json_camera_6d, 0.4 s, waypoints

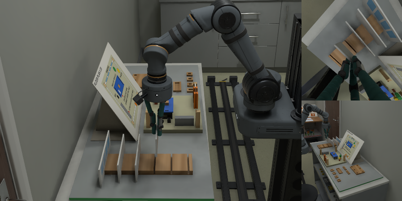R 25 106 1469, 2 88 48, -100 0 5, 10. Base. Camera 958, -4 -87 -48
{"arm": {"position": [0.025, 0.106, 1.469], "rotation": [-0.045, 0.479, -0.877, -0.999, -0.001, 0.050], "gripper": 0.010}, "base": [0.000, 0.000, 0.000]}

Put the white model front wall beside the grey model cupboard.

{"arm": {"position": [0.088, 0.015, 1.544], "rotation": [-0.046, 0.481, -0.876, -0.998, 0.004, 0.055], "gripper": 0.000}, "base": [0.000, 0.000, 0.000]}
